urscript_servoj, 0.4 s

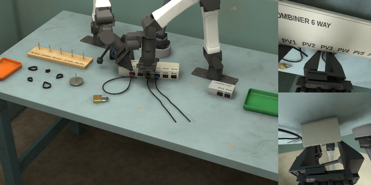R joints 40 -1 134 26 40 -63, 216 -30 839, -32 73 -60, -92 -40 0, 70. L joints 50 9 118 51 96 72, 229 63 819, 11 4 -99, -38 92 -1, 17. Camera 1706 857 1885, -72 -41 -57, -50 87 1
servoj([0.7047, -0.0240, 2.3439, 0.4493, 0.7028, -1.0987]) # right
rq_move(18) # right
servoj([0.8688, 0.1560, 2.0554, 0.8889, 1.6769, 1.2600]) # left
rq_move(197) # left

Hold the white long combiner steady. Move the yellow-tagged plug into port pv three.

servoj([0.7046, -0.0240, 2.3437, 0.4494, 0.7001, -1.0989]) # right
rq_move(0) # right
rq_move(154) # left
